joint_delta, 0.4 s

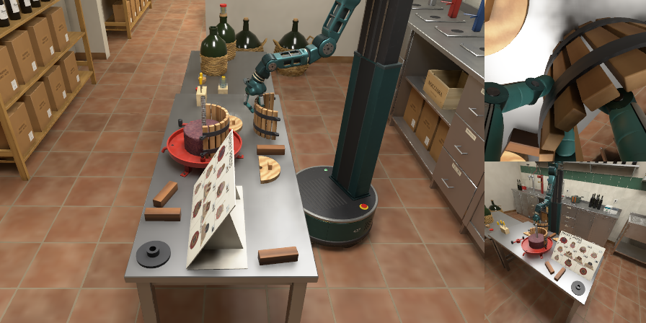R joints 8 14 70 -10 -52 -161, 495 -69 106, -10 4 -99, -92 38 10, 7, tips 0 -21 152, 6 4 150, -6 4 150. Torso joints 829. Base. Camera 1272 1466 982, -34 -75 -57, -91 40 2

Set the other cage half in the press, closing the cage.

R500501500500499499507t500524487i474486478m526486478 B500500500
